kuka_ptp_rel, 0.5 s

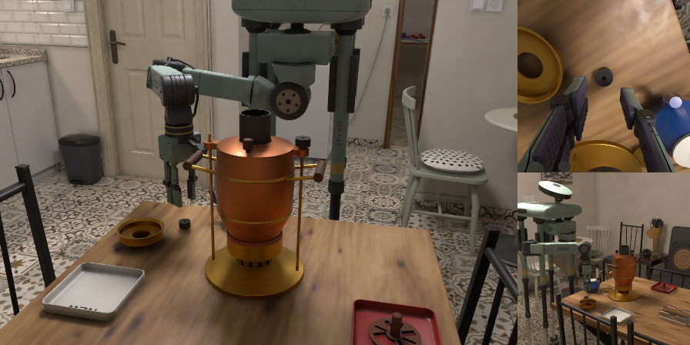R joints 87 98 -82 119 -79 93 -27, 599 -187 90, 0 0 -100, -86 50 0, 37. Torso joints 599. Base. Camera 1523 216 522, -91 -22 -35, -23 97 1

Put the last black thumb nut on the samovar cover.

PTP_REL {A1 -0.31, A2 -1.20, A3 -2.33, A4 0.46, A5 -2.44, A6 -1.04, A7 -3.07}
